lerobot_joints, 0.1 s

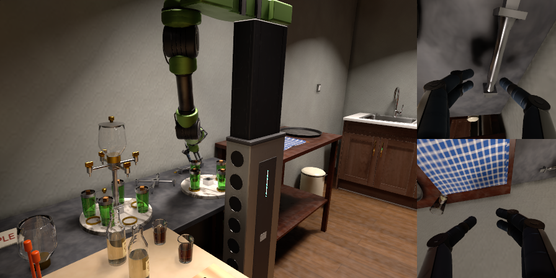R joints 74 30 122 7 -104 -143, 308 -698 495, 49 -5 -87, 9 100 0, 34, tips 0 -26 146, 12 25 147, -12 25 146. L joints -52 15 65 -42 -46 -99, 472 -202 59, 14 -27 -95, 99 5 13, 45, tips 0 32 145, 12 -30 147, -12 -30 147. Torso joints 770. Base. Camera -750 935 608, 68 -70 -23, -71 -70 2
{"right_j1.pos": 73.7, "right_j2.pos": 29.8, "right_j3.pos": 122.0, "right_j4.pos": 7.2, "right_j5.pos": -103.6, "right_j6.pos": -142.7, "right_grip.pos": 27, "right_thumb_x.pos": 0.0, "right_thumb_y.pos": -26.2, "right_thumb_z.pos": 145.5, "right_index_x.pos": 11.5, "right_index_y.pos": 24.9, "right_index_z.pos": 146.9, "right_middle_x.pos": -11.5, "right_middle_y.pos": 25.2, "right_middle_z.pos": 146.4, "left_j1.pos": -52.1, "left_j2.pos": 15.1, "left_j3.pos": 65.1, "left_j4.pos": -42.2, "left_j5.pos": -45.8, "left_j6.pos": -99.4, "left_grip.pos": 36, "left_thumb_x.pos": 0.0, "left_thumb_y.pos": 31.8, "left_thumb_z.pos": 145.3, "left_index_x.pos": 11.5, "left_index_y.pos": -30.2, "left_index_z.pos": 146.6, "left_middle_x.pos": -11.5, "left_middle_y.pos": -30.4, "left_middle_z.pos": 146.6, "t1.pos": 769.7, "forward.pos": 0.0, "left.pos": 0.0, "turn_left.pos": 0.0}

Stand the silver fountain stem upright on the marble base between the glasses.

{"right_j1.pos": 74.2, "right_j2.pos": 29.8, "right_j3.pos": 121.9, "right_j4.pos": 7.8, "right_j5.pos": -103.6, "right_j6.pos": -142.8, "right_grip.pos": 27, "right_thumb_x.pos": 0.0, "right_thumb_y.pos": -26.8, "right_thumb_z.pos": 144.9, "right_index_x.pos": 11.5, "right_index_y.pos": 25.1, "right_index_z.pos": 147.2, "right_middle_x.pos": -11.5, "right_middle_y.pos": 25.9, "right_middle_z.pos": 146.5, "left_j1.pos": -52.5, "left_j2.pos": 15.0, "left_j3.pos": 65.4, "left_j4.pos": -42.5, "left_j5.pos": -46.1, "left_j6.pos": -99.2, "left_grip.pos": 36, "left_thumb_x.pos": 0.0, "left_thumb_y.pos": 32.1, "left_thumb_z.pos": 145.2, "left_index_x.pos": 11.5, "left_index_y.pos": -30.3, "left_index_z.pos": 146.5, "left_middle_x.pos": -11.5, "left_middle_y.pos": -30.8, "left_middle_z.pos": 146.5, "t1.pos": 769.7, "forward.pos": 17.7, "left.pos": 13.7, "turn_left.pos": -0.1}
